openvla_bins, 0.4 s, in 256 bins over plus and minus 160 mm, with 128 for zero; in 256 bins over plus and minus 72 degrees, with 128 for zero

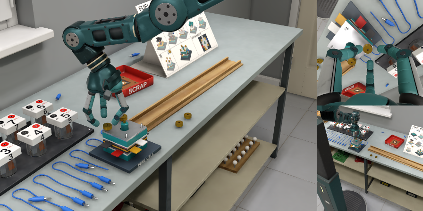R -149 35 1248, -4 87 48, -95 -19 26, 40, tips 0 -29 152, 24 14 152, -24 14 152. Base. Camera 744, 0 -88 -48

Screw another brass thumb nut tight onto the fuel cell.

130 128 128 130 54 86 69 128 128 128 128 128 128 128 128 128 128 128 128
